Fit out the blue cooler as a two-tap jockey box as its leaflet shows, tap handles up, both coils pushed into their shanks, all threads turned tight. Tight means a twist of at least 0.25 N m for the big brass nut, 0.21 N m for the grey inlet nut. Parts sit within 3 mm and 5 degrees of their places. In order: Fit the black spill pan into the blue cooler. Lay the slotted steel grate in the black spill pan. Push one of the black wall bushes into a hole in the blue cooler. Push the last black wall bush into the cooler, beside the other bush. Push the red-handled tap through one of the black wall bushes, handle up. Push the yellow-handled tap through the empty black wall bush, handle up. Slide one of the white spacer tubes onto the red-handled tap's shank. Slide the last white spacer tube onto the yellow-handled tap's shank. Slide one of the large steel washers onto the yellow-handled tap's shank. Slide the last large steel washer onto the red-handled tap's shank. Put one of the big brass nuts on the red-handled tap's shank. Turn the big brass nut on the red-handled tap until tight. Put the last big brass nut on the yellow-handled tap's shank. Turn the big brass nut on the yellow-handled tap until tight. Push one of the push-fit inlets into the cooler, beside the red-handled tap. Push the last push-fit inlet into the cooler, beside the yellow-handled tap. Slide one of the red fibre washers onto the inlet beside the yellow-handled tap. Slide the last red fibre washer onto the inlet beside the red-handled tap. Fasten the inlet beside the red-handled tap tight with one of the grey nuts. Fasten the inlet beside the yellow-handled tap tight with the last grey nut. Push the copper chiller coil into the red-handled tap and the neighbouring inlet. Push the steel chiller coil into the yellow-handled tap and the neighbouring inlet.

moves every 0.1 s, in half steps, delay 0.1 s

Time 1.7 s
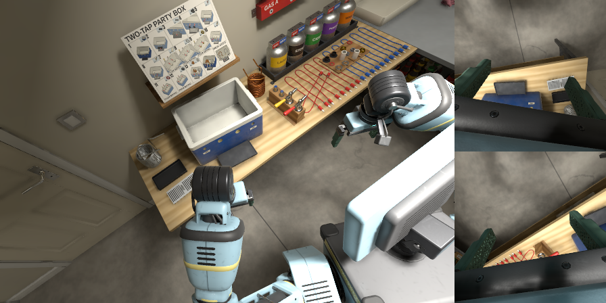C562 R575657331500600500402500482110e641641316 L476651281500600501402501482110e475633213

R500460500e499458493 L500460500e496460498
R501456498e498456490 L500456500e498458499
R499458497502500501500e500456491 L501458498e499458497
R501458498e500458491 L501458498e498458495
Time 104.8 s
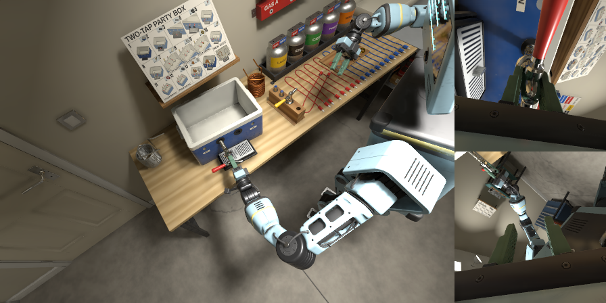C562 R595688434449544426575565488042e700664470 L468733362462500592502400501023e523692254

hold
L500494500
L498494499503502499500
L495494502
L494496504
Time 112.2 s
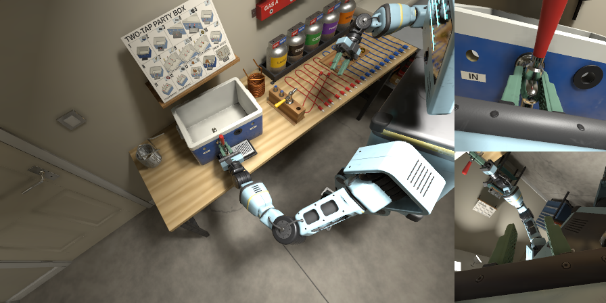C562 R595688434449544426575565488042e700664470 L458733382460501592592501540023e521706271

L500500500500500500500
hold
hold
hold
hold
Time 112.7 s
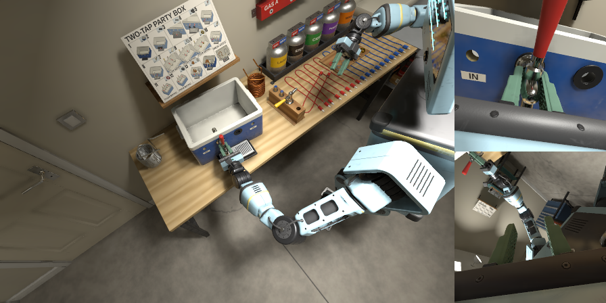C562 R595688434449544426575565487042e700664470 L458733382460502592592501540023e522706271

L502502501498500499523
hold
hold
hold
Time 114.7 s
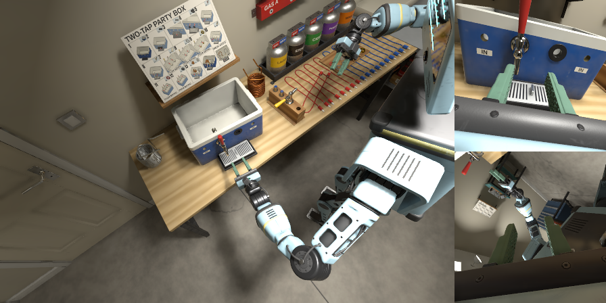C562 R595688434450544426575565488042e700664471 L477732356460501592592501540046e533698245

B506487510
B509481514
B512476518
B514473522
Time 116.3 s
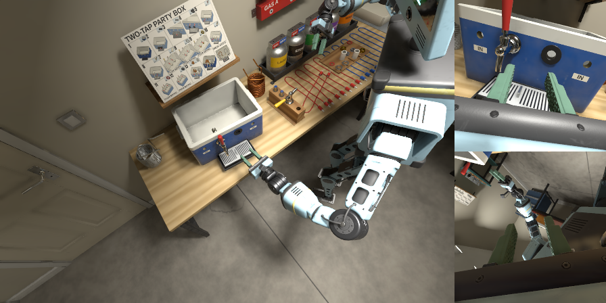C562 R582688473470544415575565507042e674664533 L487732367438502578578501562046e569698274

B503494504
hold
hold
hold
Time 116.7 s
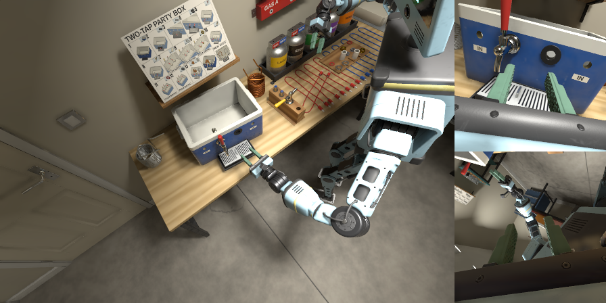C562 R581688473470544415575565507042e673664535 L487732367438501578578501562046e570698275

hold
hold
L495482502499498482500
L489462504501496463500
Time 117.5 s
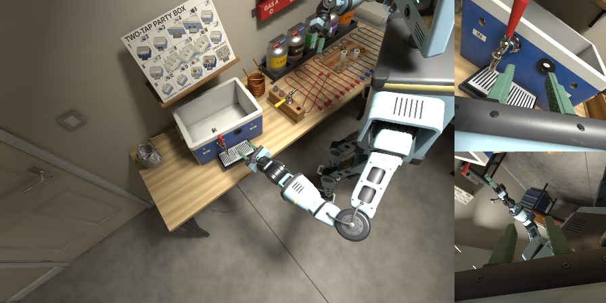C562 R581688473470544415575565507042e673664535 L484718369442532575566464566046e569691272

L495434511501492430500
L503438517498494431500
L521446531497494435500
L537450548494492436500
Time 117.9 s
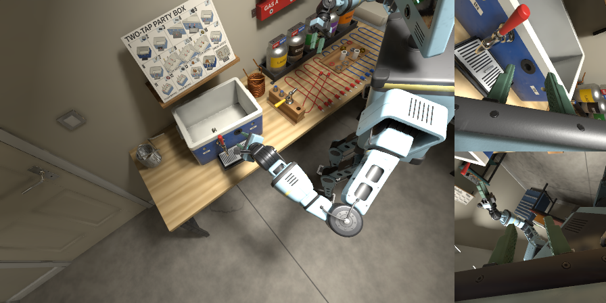C562 R581688473470544415575565507042e673664535 L486703375465560572533436570046e558687278

L555460567492492437500
L569466584490492440500
L580478594487492446500
L586486596488492455500
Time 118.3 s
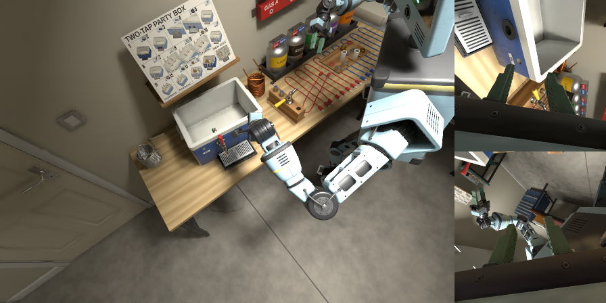C562 R581688473470544415575565507042e673664535 L499697390487575565504435576046e544690295

L589492598487494461500
L589498598487496466500
L588500597486496467500
L588502597487496470500
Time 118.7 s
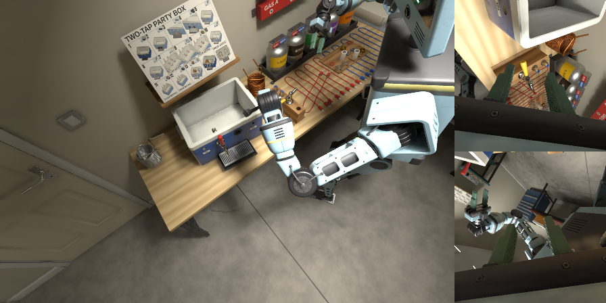C562 R581688473470544415575565507042e673664535 L518696411504582557485445582046e534691316

L588506597486494472503
L588510597484492473500
L586514596480490476500
L583522593477488478500
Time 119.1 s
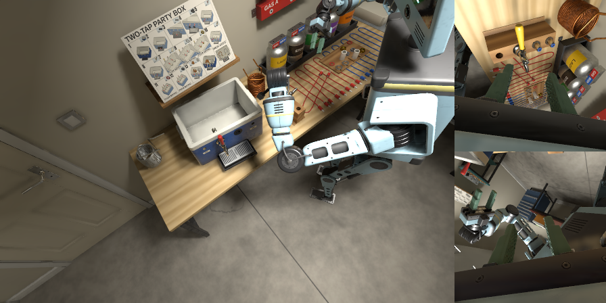C562 R581688473470544415575565507042e673664535 L537697431518587546471460587049e531691340

L576538588471484487500
L565556580464480497500
L548572564457476507500e517476602
L528584544453472516500e513458587
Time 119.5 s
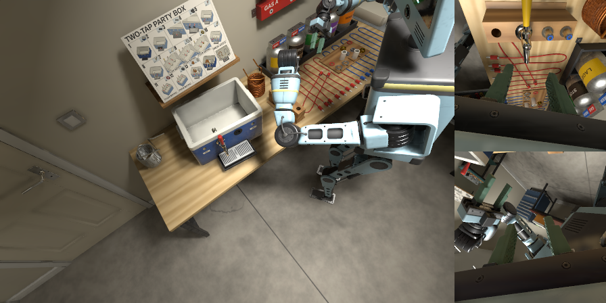C562 R581688473470544415575565507042e673664535 L552709448515596524456484589049e533688364

L514580526458474520500e513458572
L508562517468482518500e515466559
L504536511479490512500e513474539
hold
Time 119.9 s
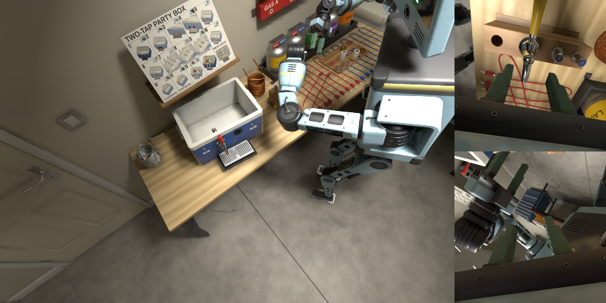C562 R581688473470544415575565507042e673664535 L554722452500600500445500583049e536681377

L500502500499498502500
hold
hold
L497526492501500498500
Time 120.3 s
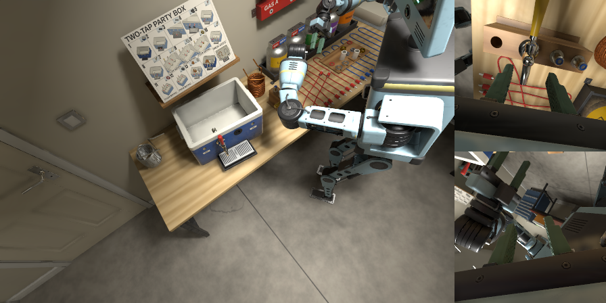C562 R581688473470544415575565507042e673664535 L554723452499600500444500583049e537680377

L496552485499502497491
L495562487
L497556497500500500480
L500550500
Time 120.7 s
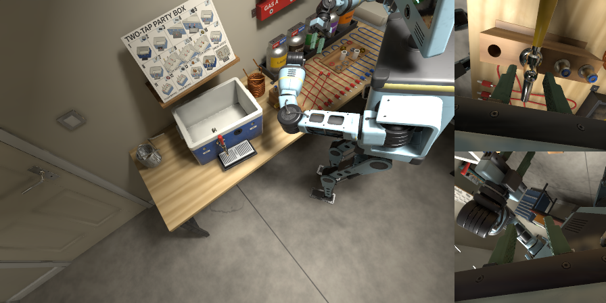C562 R581688473470544415575565507042e673664535 L553734450501600500445501583028e537686374

L502540501
L500522500
L500508500
hold
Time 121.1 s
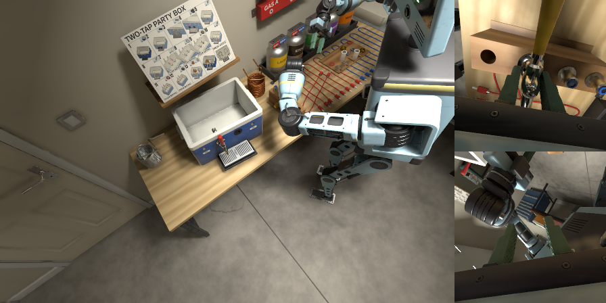C562 R581688473470544415575565507042e673664535 L553740450501600500444501583028e538689374

hold
L500502500
hold
L500504500
L500506500
L500508500
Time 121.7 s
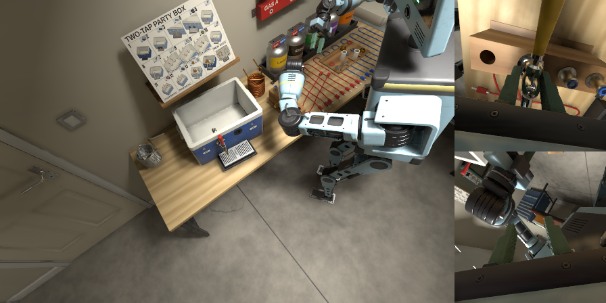C562 R581688473470544415575565507042e673664535 L553741450501600500444501583028e538689374

L500508500502500501500
L500508500
L498508499
L498508499
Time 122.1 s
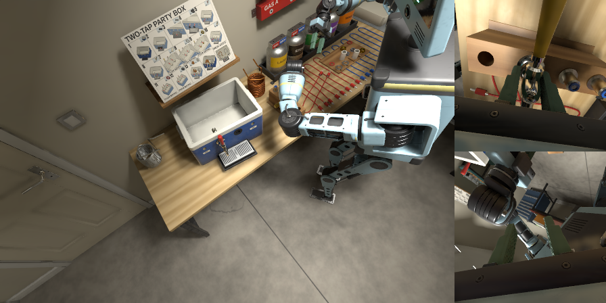C562 R581688473470544415575565507042e673664535 L553742450500600500445500583028e538690374

L500500500
hold
hold
hold
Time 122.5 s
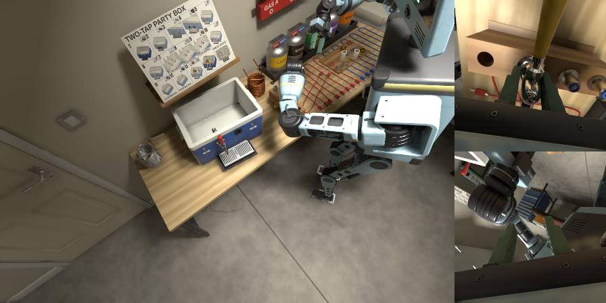C562 R581688473470544415575565507042e673664535 L553742450500600500444500583028e538690374

hold
hold
L498500499
L498500499500500500472
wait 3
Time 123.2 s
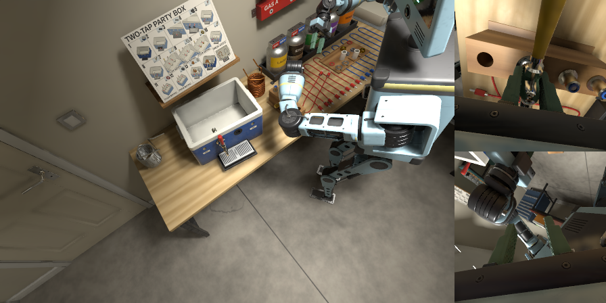C562 R581688473470544415575565507042e673664535 L553742450500600500445500583023e538690373

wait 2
L500492500
L500480500
L500462500
L502446501
L502422501
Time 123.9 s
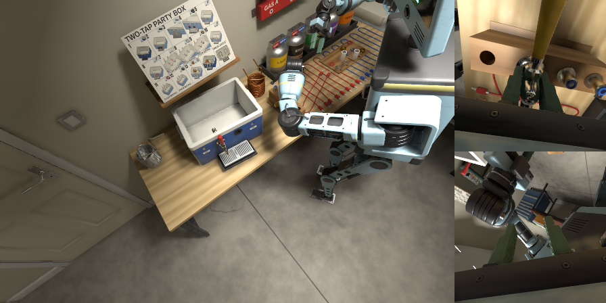C562 R581688473470544415575565507042e673664535 L553737450500600500444500583023e537687374

L503402499501502498500
L509404484505506494500
L516420465512510488500e475468458
L524450447512514488500e469476438
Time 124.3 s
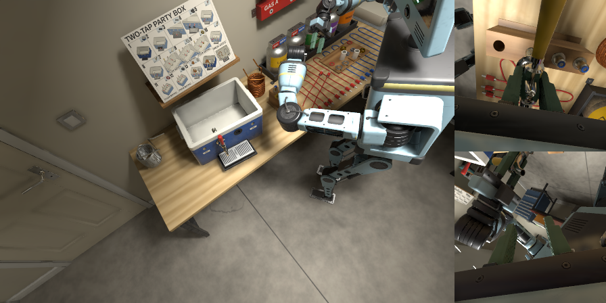C562 R581688474470544415575565507042e673664535 L554719448503600503447499585023e533679370

L526478439512516492500e474490431
L526498433510518498500
L525498435510520502500
L524500432509522504500
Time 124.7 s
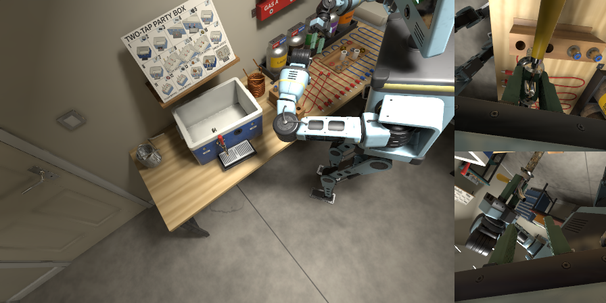C562 R581688473470544415575565507042e673664535 L560715433507599512460492591023e529679355

L524500434512522503500
L517498433517524506500
L507498431523524506500
L494496431531524505500
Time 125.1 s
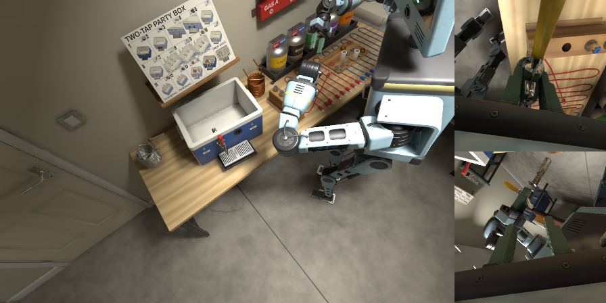C562 R581688473470544415575565507042e673664535 L563715418507597524477478595023e528682337

L480496434535526505500e530524353
L464492435541524506500e548516337
L451490438544522505500e565496329
L443488443543518502500e575478345
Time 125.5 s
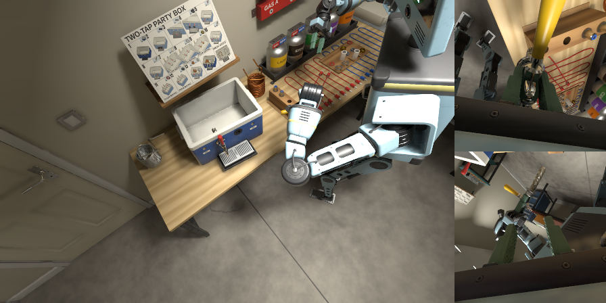C562 R581688473470544415576565507042e673665535 L558714406510588546492454589023e537684303

L435484450544514500500e580464367
L429486454542510499500
L423486456539506500500
L420486459538502500500
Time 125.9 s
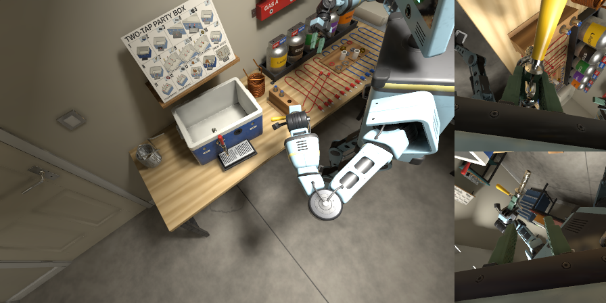C562 R581688473470544415575565507042e673664535 L542711395518567572499427568023e552677280

L419484461536500499500
L421486462534498498500
L423488461534494498500
L425490461534492498500
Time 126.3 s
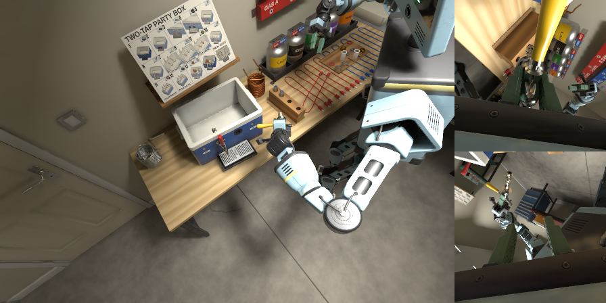C562 R581688473470544415575565507042e673664535 L527709388519548586497413550023e558674275

L427492462531490499500
L433498465528486497500
L439502465525484498500
L446506469524480500500
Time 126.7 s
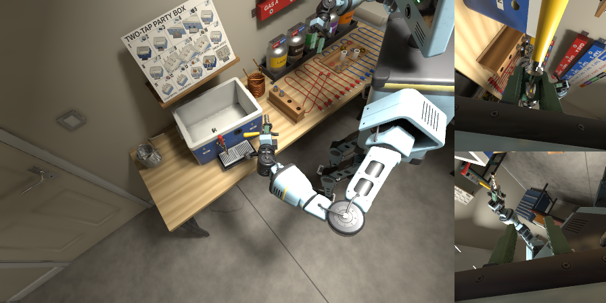C562 R581688473470544415575565507042e673664535 L510708379510526596491404527023e560677274

L452512471522476499500
L461520475520472500500
L471524478514470502500
L478528481512468508500
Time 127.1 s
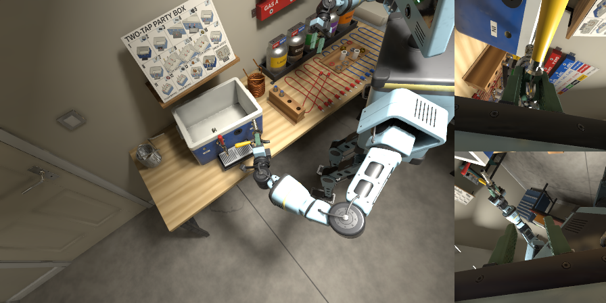C562 R581688473470544415575565507042e673664535 L500713373489512599487401511023e563679272

L481528483509468513500
L485532484508468517500
L485528484508470517500
L489524486507476514500
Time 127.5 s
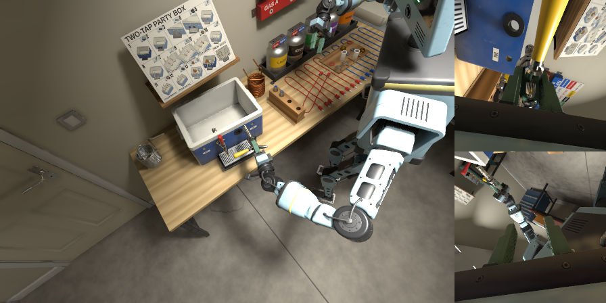C562 R581688473470544415575565507042e673664535 L497719370467505594495400504023e568685270

L492516488505482509500
L496506494504490506500
hold
hold
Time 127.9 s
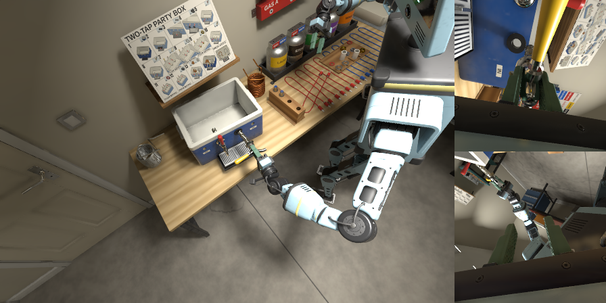C562 R581688473470544415575565507042e673664535 L495722368456501590500400501023e572691270

hold
hold
L497518501504500500500
L494536504505498498500
L490544507505498498500
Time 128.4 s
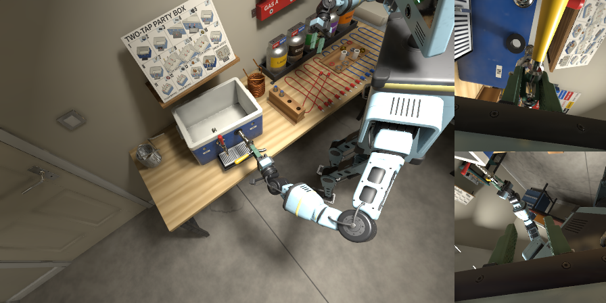C562 R581688473470544415575565507042e673664535 L495725368456500590499400500023e572694272

L490536508504498500500
L491524516504498500500
L491510520
L494500513
